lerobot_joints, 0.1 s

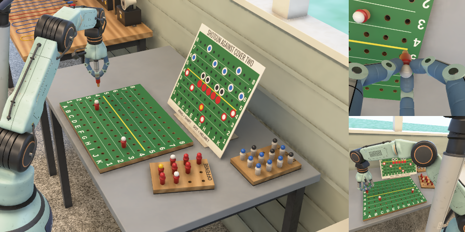R joints -65 37 68 -9 69 -18, 251 554 130, -1 4 -100, 7 100 4, 9, tips 0 -14 144, 10 6 144, -10 6 143. Torso joints 162. Base. Camera 190 -1247 1092, 17 82 -55, 98 -20 1
{"j1.pos": -65.2, "j2.pos": 36.8, "j3.pos": 67.9, "j4.pos": -9.5, "j5.pos": 68.8, "j6.pos": -18.2, "grip.pos": 6, "thumb_x.pos": 0.0, "thumb_y.pos": -13.7, "thumb_z.pos": 144.4, "index_x.pos": 10.3, "index_y.pos": 6.3, "index_z.pos": 143.6, "middle_x.pos": -9.9, "middle_y.pos": 6.0, "middle_z.pos": 143.3, "t1.pos": 162.4, "forward.pos": 0.0, "left.pos": 0.0, "turn_left.pos": 0.0}

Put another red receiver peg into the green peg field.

{"j1.pos": -64.9, "j2.pos": 37.2, "j3.pos": 68.5, "j4.pos": -9.4, "j5.pos": 67.7, "j6.pos": -18.4, "grip.pos": 9, "thumb_x.pos": 0.0, "thumb_y.pos": 9.4, "thumb_z.pos": 129.4, "index_x.pos": -13.7, "index_y.pos": -11.5, "index_z.pos": 122.6, "middle_x.pos": 12.1, "middle_y.pos": -11.7, "middle_z.pos": 124.3, "t1.pos": 162.4, "forward.pos": 0.0, "left.pos": 0.0, "turn_left.pos": 0.0}
